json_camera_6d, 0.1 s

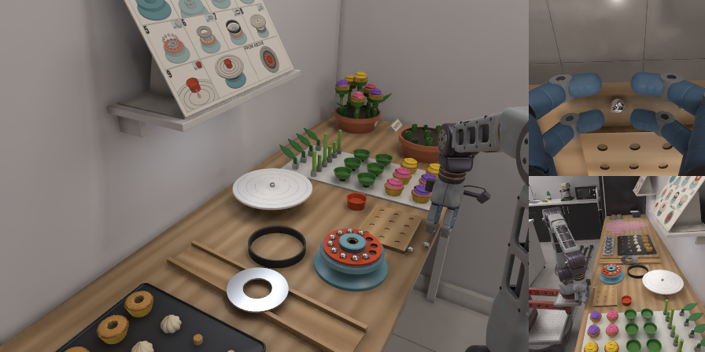R 449 138 1070, 2 88 47, -54 40 -74, 23, tips 19 -19 131, 18 19 130, -18 20 130, -18 -20 131. Camera 652, -2 -88 -47
{"arm": {"position": [0.449, 0.138, 1.070], "rotation": [0.840, 0.242, -0.486, -0.543, 0.404, -0.736], "gripper": 0.023, "thumb": [0.019, -0.019, 0.131], "index": [0.018, 0.019, 0.130], "middle": [-0.018, 0.020, 0.130], "ring": [-0.018, -0.020, 0.131]}}

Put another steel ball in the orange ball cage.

{"arm": {"position": [0.449, 0.142, 1.072], "rotation": [0.840, 0.242, -0.486, -0.543, 0.402, -0.737], "gripper": 0.018, "thumb": [0.019, -0.016, 0.131], "index": [0.018, 0.016, 0.130], "middle": [-0.018, 0.017, 0.130], "ring": [-0.018, -0.016, 0.131]}}
